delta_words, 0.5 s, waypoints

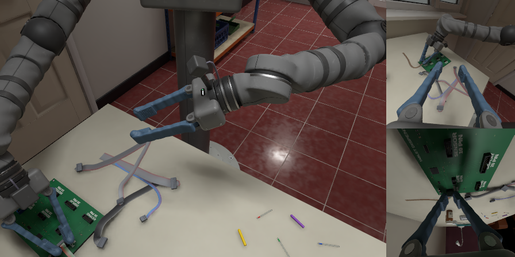R -283 556 216, 41 84 -37, 57 8 82, 13. L -105 361 369, -92 39 -2, -5 -8 100, 44. Camera 593, -1 71 70, 100 1 0

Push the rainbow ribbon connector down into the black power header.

R right 1 near 1 tipaway 0 close 5 L right 0 tipaway 0
